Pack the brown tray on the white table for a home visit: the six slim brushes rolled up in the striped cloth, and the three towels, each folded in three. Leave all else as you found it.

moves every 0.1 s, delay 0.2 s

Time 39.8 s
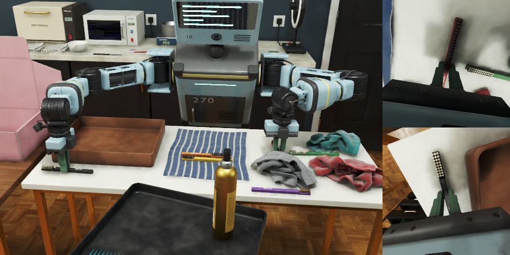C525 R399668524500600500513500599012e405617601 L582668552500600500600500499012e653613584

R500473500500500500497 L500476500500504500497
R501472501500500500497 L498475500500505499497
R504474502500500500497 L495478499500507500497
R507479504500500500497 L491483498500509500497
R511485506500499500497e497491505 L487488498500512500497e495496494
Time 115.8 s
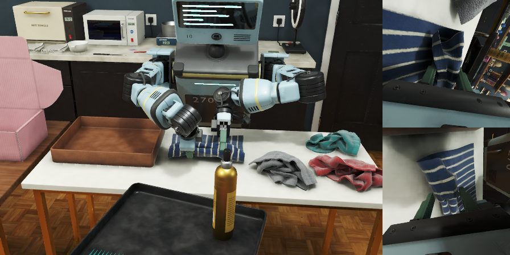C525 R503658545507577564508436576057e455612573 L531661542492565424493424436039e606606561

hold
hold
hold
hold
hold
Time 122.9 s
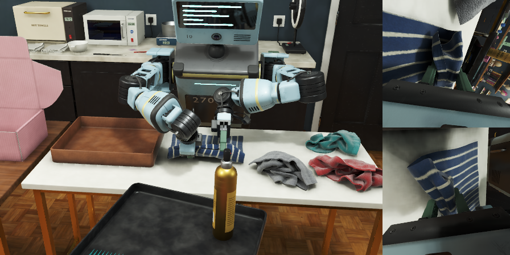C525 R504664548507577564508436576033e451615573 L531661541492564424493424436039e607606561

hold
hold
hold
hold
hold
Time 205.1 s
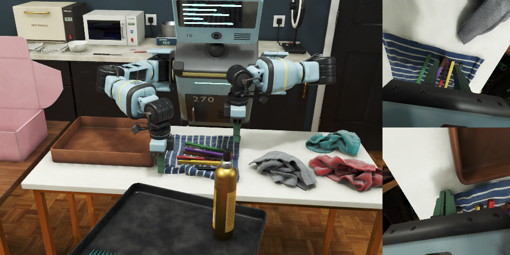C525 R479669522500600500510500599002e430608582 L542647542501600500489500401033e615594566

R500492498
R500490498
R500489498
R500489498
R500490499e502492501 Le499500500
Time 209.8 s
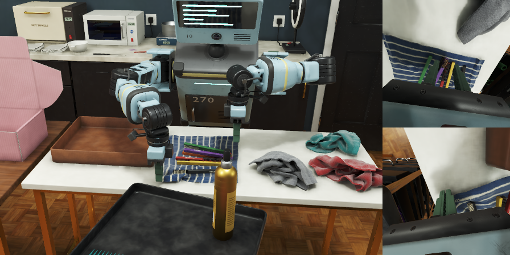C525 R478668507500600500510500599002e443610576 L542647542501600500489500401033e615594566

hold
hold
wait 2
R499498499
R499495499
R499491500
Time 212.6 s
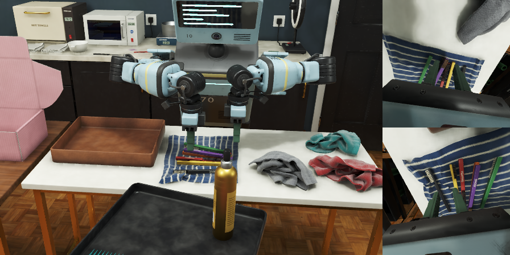C525 R504650529500600499510501600030e444598578 L542647542501600500489500401033e616594566

R511518488500492500500e515508494 L528500511e526499511
R510520488500492500500 L526500511e527500512
R508518491500494500500 L520500509
R505517495500497500500 L513500506
R502515497 L506499503
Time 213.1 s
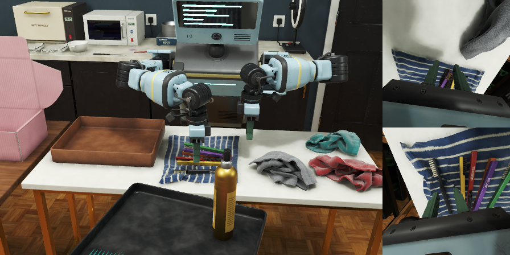C525 R508659524500600500497500600033e450602575 L555647547500600499489499401033e628594571

R500513499500499500500
R500512500
R500510500
R500507500
R500504500
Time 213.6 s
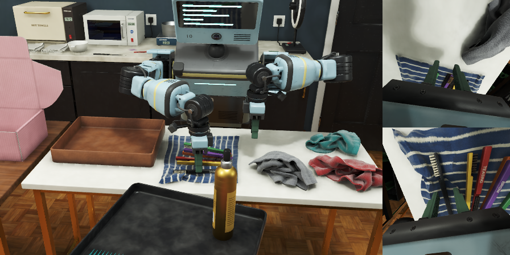C525 R510667522500600500493500600033e452607574 L558647549501600499489500401033e632594573

hold
hold
hold
R500500500500500500497
hold
R500500500500500500497
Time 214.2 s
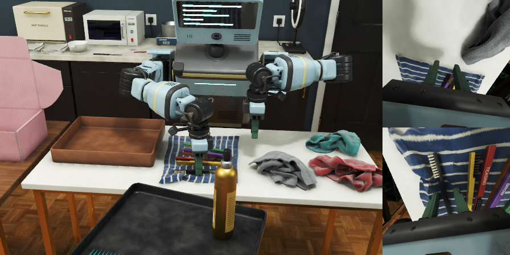C525 R510669522500600500493500600033e452608574 L558647549501600500489500401033e632594573

hold
R500500500500500500497
hold
R500500500500500500497
hold
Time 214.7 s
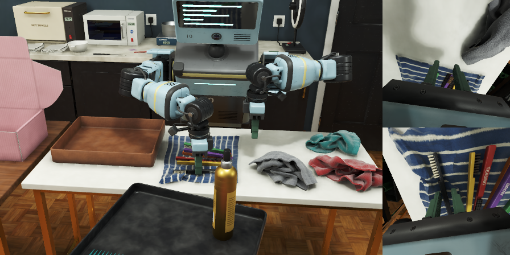C525 R510669522500600500493500600024e452608574 L558647549501600500489500401033e632594573

R500500500500500500497
hold
R500500500500500500497
hold
R500500500500500500497
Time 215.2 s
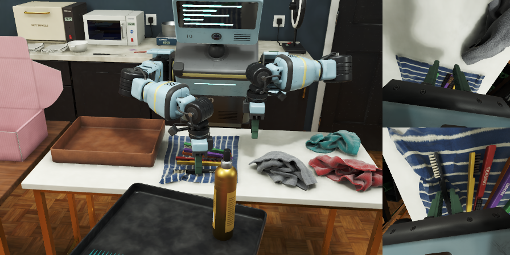C525 R510669522500600500493500600018e452608574 L558647549501600500489500401033e632594573

hold
R500500500500500500497
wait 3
R500498500
R500496501
R500493501
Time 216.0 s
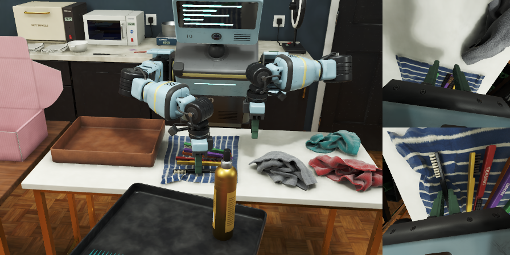C525 R510669522500600500493500600011e452608574 L558647549501600500489500401033e632594573

R500491501500501500500
R500488501
R500487503500501500500
R501488505500501500500e498490502
R502491508500502500500
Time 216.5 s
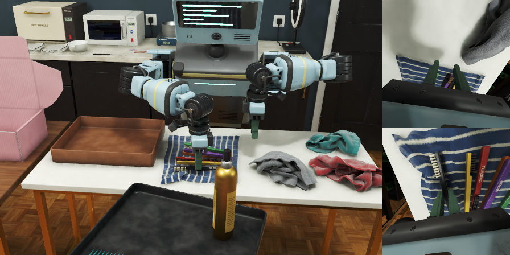C525 R510665523500600500494500600011e452606574 L558647549501600500489500401033e632594573

R503495512500503500500
R503498514500504500500
R503499516500504500500
R503499516500504500500
R503500515500504500500
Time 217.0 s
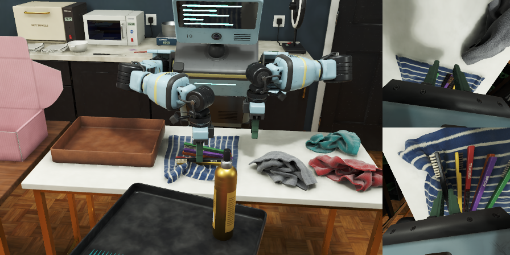C525 R511661528500600500499500600011e450603575 L558647549501600500489500401033e632594573

R502500512501504500500
R502500509
R501500506500501500500
hold
hold
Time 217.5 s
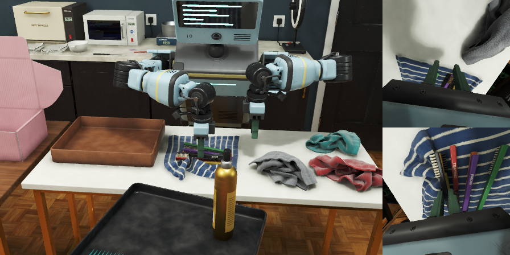C525 R512661535500600500506500600011e447602576 L558647549501600500489500401033e632594573

hold
R500500498 L499501497
R499500496 L497501494500500500497
R497500493e500498501 L494501490
R495501490500499500500e500498501 L491501487500500500497
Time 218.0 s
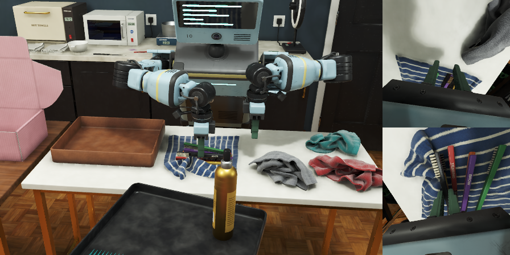C525 R512660535500600500506500600011e447602576 L558647548501600499489500401033e631594573

R494500487 L488502483
R494501485500499500500 L487503480500500500497
R494501484500499500500 L487503478
R493501484500498500500 L487502478500500500497
R493500484 L486502479e481501493
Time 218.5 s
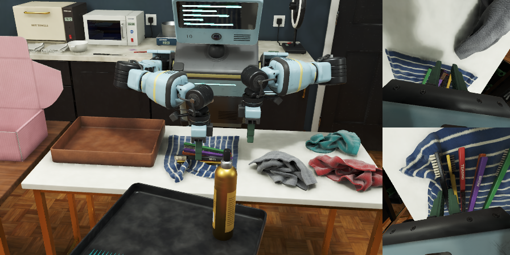C525 R510661530500600500505500600011e448602576 L553648541501600500489500401024e625595569

R493501484499499500500 L486503479499500500497e479500493
R494501486 L485506478e479503493
R495501489500499500500 L483511478500500500497e476507492
R497500492 L481516478e473511491
R498500495 L480520478499500500497e472511492
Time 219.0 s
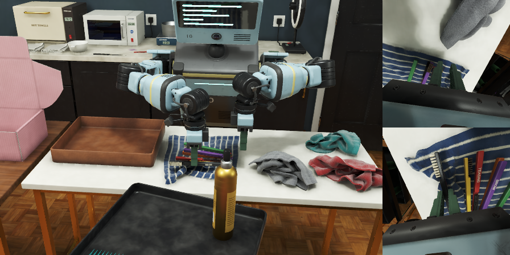C525 R506661521500600500502500600011e450604575 L545650529501600500489500401018e613597565

L481522479
L482523482500500500497
L486520486
L491517491499500500497
L495513495
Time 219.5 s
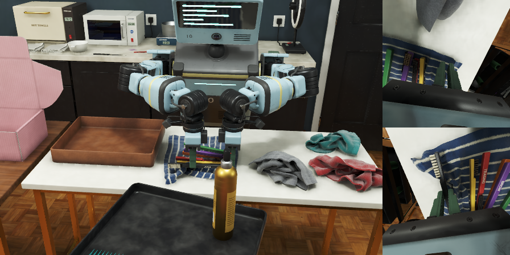C525 R505661519500600500502500600011e451605575 L535660518501600500489501401008e598603561

L498510498
L500508499
L500508500
L500508500
L500506500
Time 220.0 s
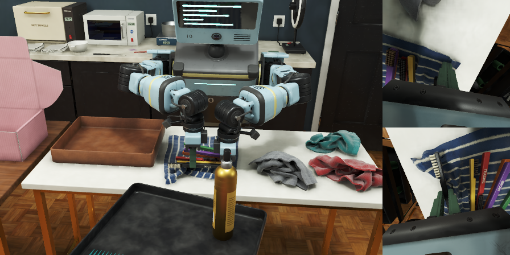C525 R505661519500600500502500600011e451605575 L532667515501600500489500401000e595608560

L500504500
L500505500
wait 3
R499500499500500500496
R498500499
R497499499
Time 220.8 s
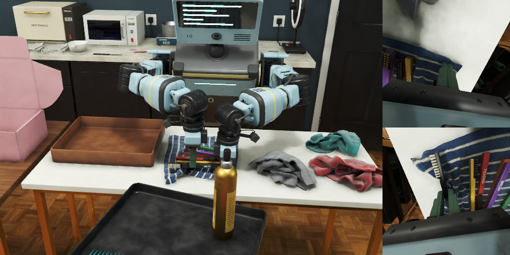C525 R505661519500600500502500600011e451605575 L532669515500600499489499401000e595609560

R496499500
R494499500
R493499499
R493498499
R494498500
